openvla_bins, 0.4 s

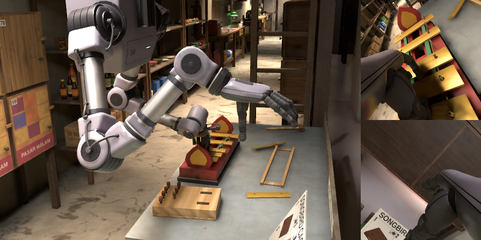R 195 19 930, 37 91 17, 91 -32 -26, 96, tips 15 -12 123, 26 105 124, 5 106 125, -16 106 122, -40 102 103. L 106 146 1783, 5 96 27, -14 27 -95, 21, tips 14 -22 110, 23 -70 110, 5 -45 63, -12 -43 56, -28 -40 51. Base. Camera 728, -3 -96 -29

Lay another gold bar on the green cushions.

128 128 128 128 128 128 255 128 128 128 128 128 128 128 128 128 128 128 128 128 128 128 128 124 127 128 128 128 67 128 129 128 128 125 128 128 128 128 128 128 128 128 128 128 128 128 128
